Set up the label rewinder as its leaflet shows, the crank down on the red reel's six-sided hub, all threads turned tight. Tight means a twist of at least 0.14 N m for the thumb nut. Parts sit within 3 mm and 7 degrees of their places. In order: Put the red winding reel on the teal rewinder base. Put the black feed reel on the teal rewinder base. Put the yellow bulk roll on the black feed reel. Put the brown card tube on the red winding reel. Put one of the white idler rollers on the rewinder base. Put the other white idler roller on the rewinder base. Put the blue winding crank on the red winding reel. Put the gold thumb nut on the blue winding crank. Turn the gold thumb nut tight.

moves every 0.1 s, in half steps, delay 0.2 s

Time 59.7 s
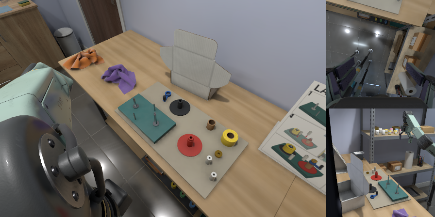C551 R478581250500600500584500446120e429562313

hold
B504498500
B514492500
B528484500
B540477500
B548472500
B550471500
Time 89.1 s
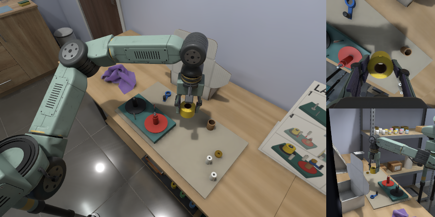C551 R514622350501600501599499484056e429576363

R396484544
R396484544
R393484546
R394484545
R397486545e405508483
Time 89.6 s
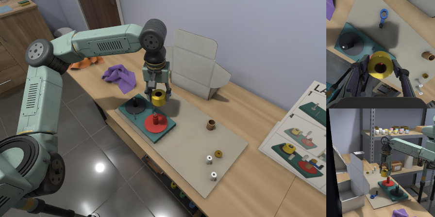C551 R486617362500600500599500484056e401576366

R401496544e412512481
R410508538e422520482
R442526525e448524491
R476536510
R497526503
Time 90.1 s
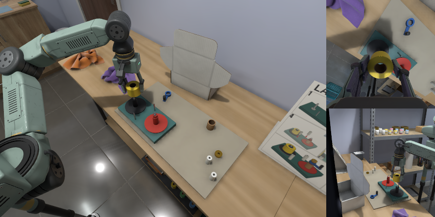C551 R461617373500600500599500484056e377580362

R500510500
R500502500
hold
hold
hold
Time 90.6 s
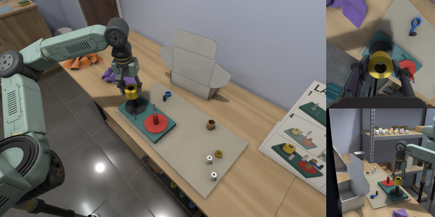C551 R460621373500600500599500484056e374582362

hold
R500512497504500499500
R500524494511500497500
R500526494514500497500
R500520494514500497500
R500514497
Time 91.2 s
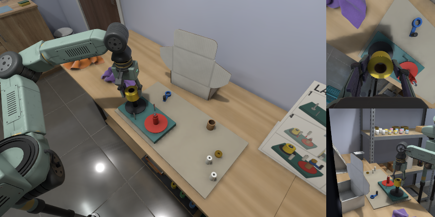C551 R460625373501600505599500484056e372583361

R500510500503500500500
R501508501
hold
R500502503
R499500504
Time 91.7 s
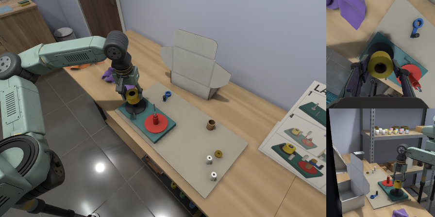C551 R460628372502599510599500484056e371584361

R500502506
R501502504
R501500504494500500500
R501500504490500502500
R500502503487500502500
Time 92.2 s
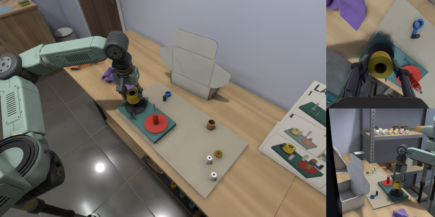C551 R460628373501600510599500484056e371584361

R500506503487500502500
R500518500
R500530497
R500534497
R499532499
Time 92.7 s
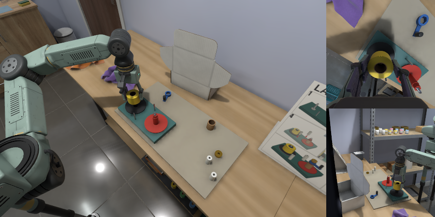C551 R460631374500600500599500484056e372587363

R500528500
R500522500
R500514500
R500508500
hold
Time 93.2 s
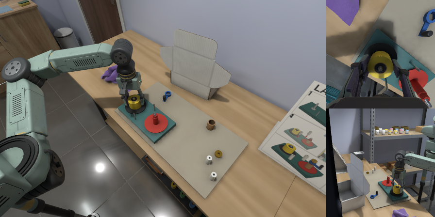C551 R460639373500600500599500484056e371591364

hold
hold
hold
R500500500500500500514
hold
hold
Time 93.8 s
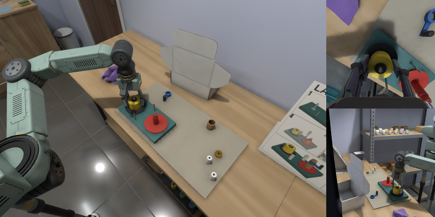C551 R460639373500600500599500484056e371591364

hold
hold
hold
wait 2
R500482500
R500460500
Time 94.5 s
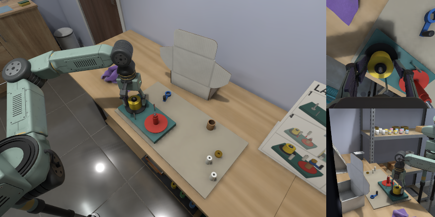C551 R460639373500600500599500484071e371591364

R500430500
R501412499
R513406496
R530418490499500501485
R562452482
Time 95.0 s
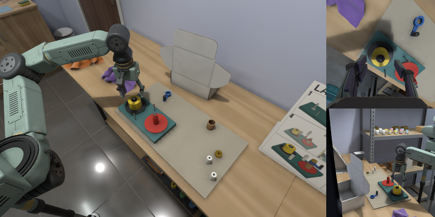C551 R461624373500600500599500484071e373585362

R592488472e582470513
R606514466
R606524466
R607528465
R607528465
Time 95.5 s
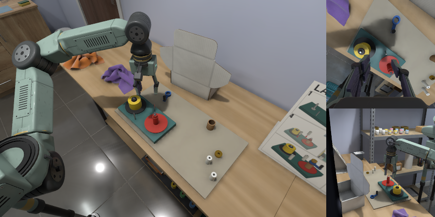C551 R481617367499600500599501484056e390576364

R607526465
R609526466
R607528468
R610528465
R606528466
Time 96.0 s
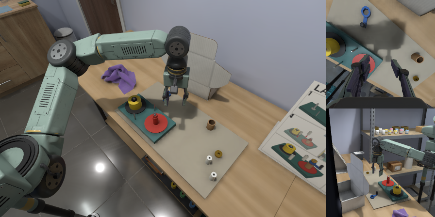C551 R509623358499600499599501484056e418577366

R606528466
R604530468
R594532469
R566534478
R539534488
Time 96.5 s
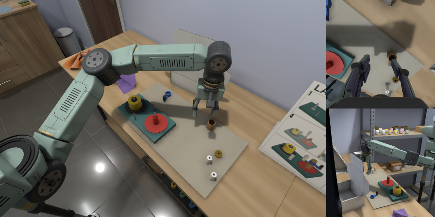C551 R536630348499600499599501484056e445582359

R517524497
hold
hold
hold
R501502501
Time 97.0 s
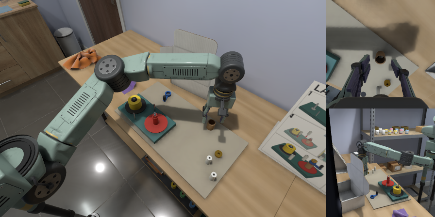C551 R543636346500600500599500484056e454585355

hold
hold
hold
R497512500
R499526501
R499538501
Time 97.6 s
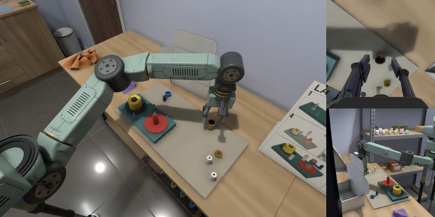C551 R544636346500600500599500484056e454586355

R500540500
R500534500
R500526500500500500468
R500514500
R500506500
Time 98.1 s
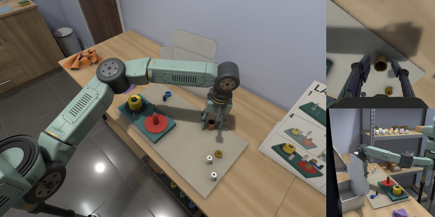C551 R543645346500600500599500484056e454589357

R500502500
hold
hold
hold
hold
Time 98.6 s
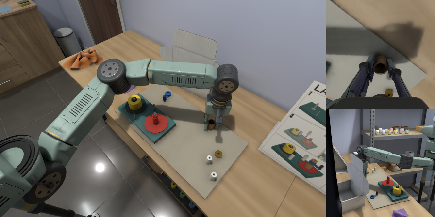C551 R543647346500600500599500484030e454590357

R500500500500500500493
R500500500500500500504
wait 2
R497484500
R489468500
R469450500
R448444502
R426446504
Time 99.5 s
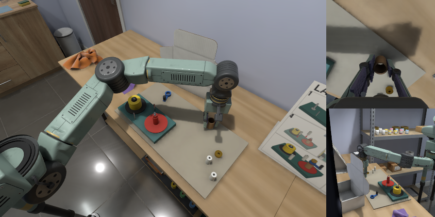C551 R542642346500600500599500484030e453589357

R414450502
R408454502e414464519
R407458504
R404458504
R405458502
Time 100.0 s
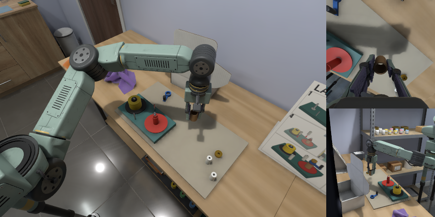C551 R521629347501600500599499484030e435580363

R405456502
R404456504
R407462504
R417470502
R441488501
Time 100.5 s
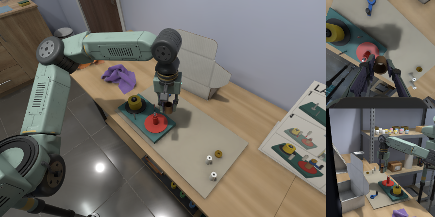C551 R496618348501600500599499484030e411574365

R462504502
R483510503
R496506501
R500502500
hold
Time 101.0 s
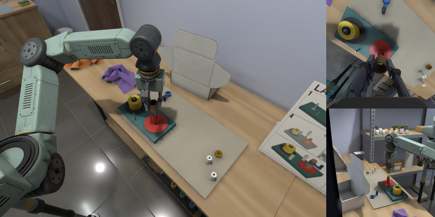C551 R485616348500600500599500484030e398574364

hold
hold
R500502500
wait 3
R500516497504500499500
R501532496510500498500
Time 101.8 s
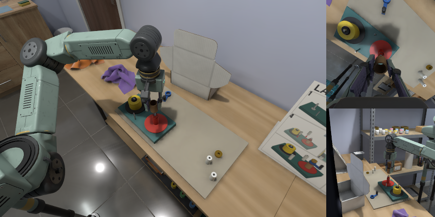C551 R485617348500600500599500484030e398574365

R500538497511500497500
R500534497510500498500
R499530499508500500500
R500524497507500499500e501514507
R500516497504500499500e503524511
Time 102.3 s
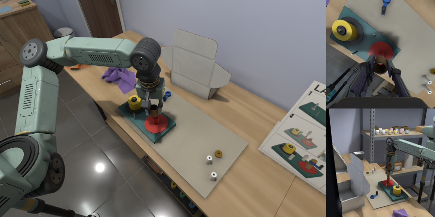C551 R485624348501600507599500484030e397575365

R500510500e506524511
R501506501e504516507
R501504501
R500504503
R499502504
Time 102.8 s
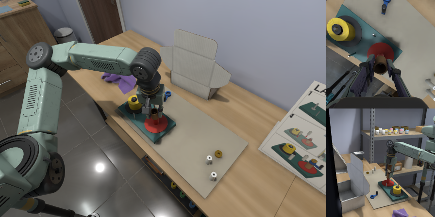C551 R485628348502599510599500484030e398580367

R500500506
R501500504
R501502504494500500500
R501502504490500502500
R501504504487500502500
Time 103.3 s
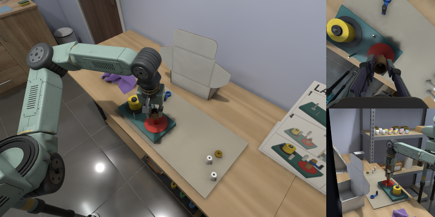C551 R485628348501600510599500484030e398580367

R501506504487500502500
R500518500
R500532497
R500534497
R500530500
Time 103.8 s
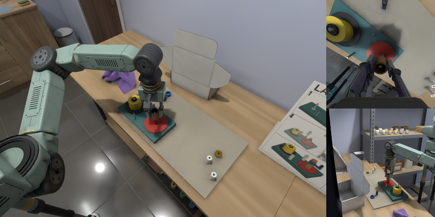C551 R485630349500600500599500484030e398584369

R500526500
R500524500
R500516500
R500510500
hold
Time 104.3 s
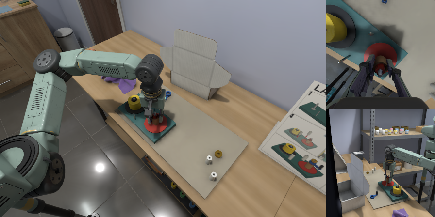C551 R485638348500600500599500484030e398588370

hold
R500502500500500500515
hold
hold
hold
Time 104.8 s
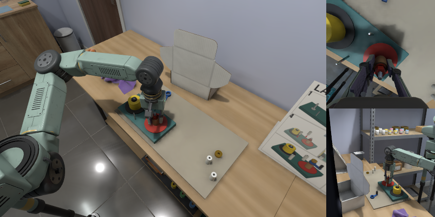C551 R485639348500600500599500484030e398588370

hold
hold
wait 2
R500480500
R500460500
R500432500
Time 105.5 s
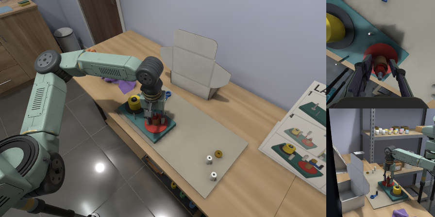C551 R485640348500600500599500484045e398588370

R501416499500500500497
R513412487
R527424470
R549460447
R566496430
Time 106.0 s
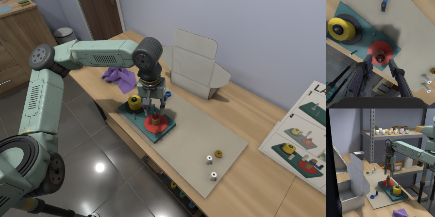C551 R486622348500600500599500484042e400580367

R575518420
R575524417
R573526420e599518490
R575526420e605526488
R575528420
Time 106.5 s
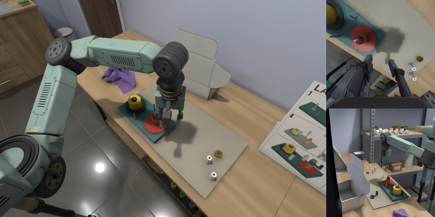C551 R502620330500600500599501484042e420574364

R573526420
R574526419
R574526421
R573528423
R566530430
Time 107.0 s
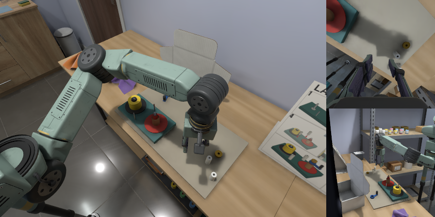C551 R521627309499600500599501484042e446578357

R545532451
R527532473
R511520491
hold
hold
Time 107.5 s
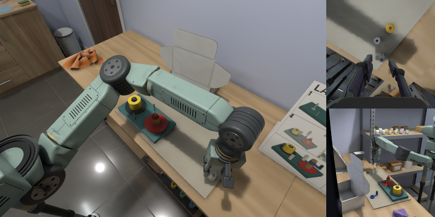C551 R535634293500600500599501484042e463581347

hold
R500502500
hold
hold
hold
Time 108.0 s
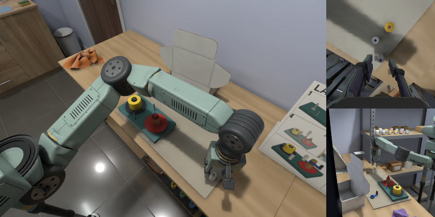C551 R536636293500600500599500484042e463581347

R500512500
R500524500
R500534500
R500538500
R500534500
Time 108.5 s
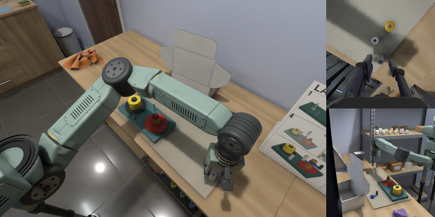C551 R536639293500600500599500484042e463582347

R500526500500500500460
R500514500500500500460
R500506500500500500460
hold
hold
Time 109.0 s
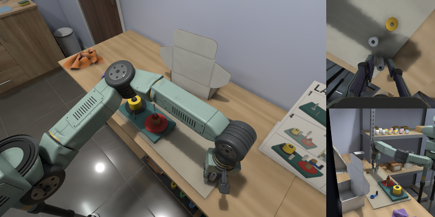C551 R536646293500600500599500484031e464586348

hold
hold
R496484501
R489468509
R471454524500496500500
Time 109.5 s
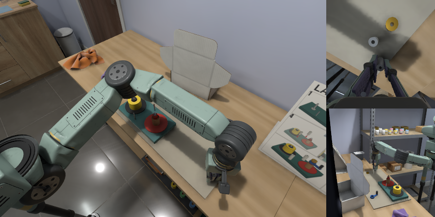C551 R536646293500600500599500484015e464586348

R450454543500492500500
R433460554500486500500
R424468563499484501500
R419472566500482503500
R420476567500484503500
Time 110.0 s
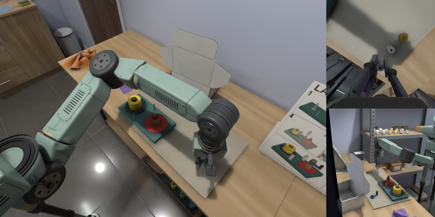C551 R524635303501600500600499491015e453580354

R419476566500482503500
R422476566499482501500
R417474567499482501500
R420476567500484503500
R419476569501482501500
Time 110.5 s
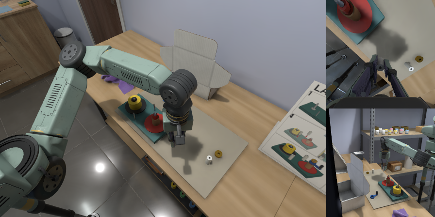C551 R503628320501600500600499507015e427578364

R420476567501482501500
R417476567499482501500
R420476565500484503500
R422476566500484503500e408502485
R422478566501484501500
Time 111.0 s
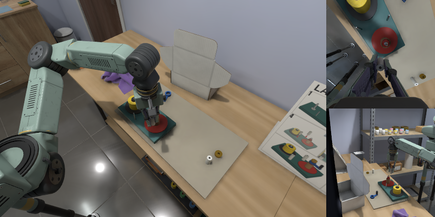C551 R482622338501600500597499523015e400579367

R424490563500484500500
R434506556500488500500
R458522537500492503500
R482532516
R499524501501500501500
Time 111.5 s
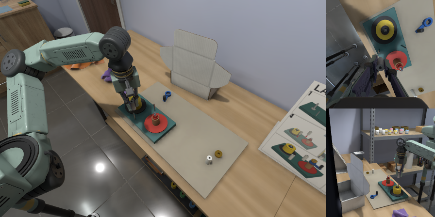C551 R463619354501600500594499535015e377582363

hold
R500502500
hold
hold
hold
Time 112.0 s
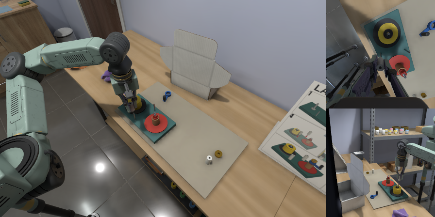C551 R462623355500600500594500535015e375585363

hold
R501514501
R501526501
R503526500
R501518499
R500514500
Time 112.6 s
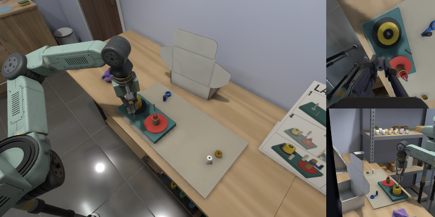C551 R462627355500600500594500535015e375586363

R499512501
R500510500
R500510500
R500516500
R500522500
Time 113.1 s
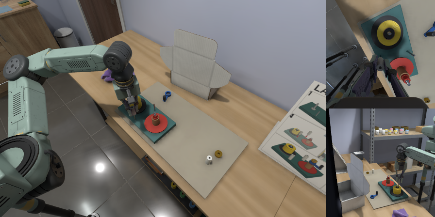C551 R462630355500600500594500535015e374588364

R500528500
R500530500
R500530500
R500524500
R500518500
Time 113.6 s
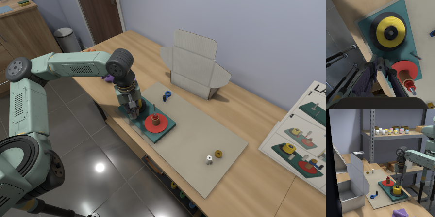C551 R462637355500600500594500535015e374591365

R500512500
R500506500
hold
hold
R500502500500500500515
hold
